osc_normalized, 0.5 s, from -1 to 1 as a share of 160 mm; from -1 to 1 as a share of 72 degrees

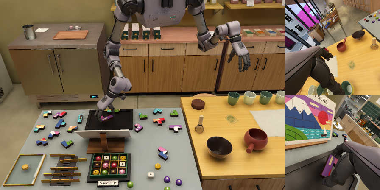R 296 -471 55, 0 0 -100, 21 -98 0, 70, tips 15 2 124, 24 88 125, 5 88 125, -12 43 55, -28 40 50. L 419 321 311, 0 0 -100, -100 0 0, 96, tips 15 12 123, 26 -105 124, 5 -106 125, -16 -106 122, -40 -102 103. Base. Camera 1367 -635 953, -77 29 -57, 36 93 -1

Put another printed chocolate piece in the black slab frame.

[-0.031, -0.292, -0.004, -0.005, -0.001, -0.283, -0.15, 0.000, 0.000, 0.000, 0.000, 0.000, 0.000, 0.000, 0.000, 0.000, 0.000, 0.000, 0.000, 0.000, 0.000, 0.000, 0.000, 0.000, 0.000, 0.000, 0.000, 0.000, -1.00, 0.000, 0.000, 0.000, 0.000, 0.000, 0.000, 0.000, 0.000, 0.000, 0.000, 0.000, 0.000, 0.000, 0.000, 0.000, 0.000, 0.000, 0.000]
